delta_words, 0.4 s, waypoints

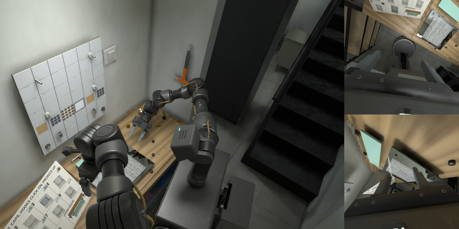R -85 1194 988, -40 72 -57, 87 50 1, 58. L -161 790 462, 0 100 0, 36 0 93, 110. Base. Camera 1315, 8 70 71, 99 -12 0

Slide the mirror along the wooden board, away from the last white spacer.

R left 43 down 7 near 35 tipaway 15 ccw 10 tipright 1 open 12 L right 0 B500500500
